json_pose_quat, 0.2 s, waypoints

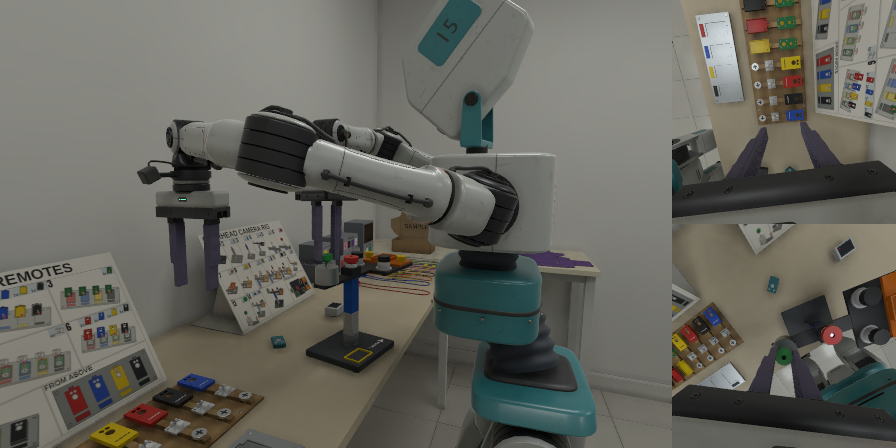R 366 91 258, 0 2 -100, -68 -73 -2, 27. L 530 310 237, 0 0 -100, 100 3 0, 60. Base. Camera 12 863 429, 39 -91 -12, -92 -39 0
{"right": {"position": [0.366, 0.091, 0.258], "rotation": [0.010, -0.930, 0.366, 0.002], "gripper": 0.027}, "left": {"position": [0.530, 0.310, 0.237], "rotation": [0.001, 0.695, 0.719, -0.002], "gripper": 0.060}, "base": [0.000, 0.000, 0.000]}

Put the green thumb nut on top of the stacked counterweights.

{"right": {"position": [0.366, 0.090, 0.259], "rotation": [0.006, -0.931, 0.366, 0.002], "gripper": 0.000}, "left": {"position": [0.530, 0.311, 0.237]}}
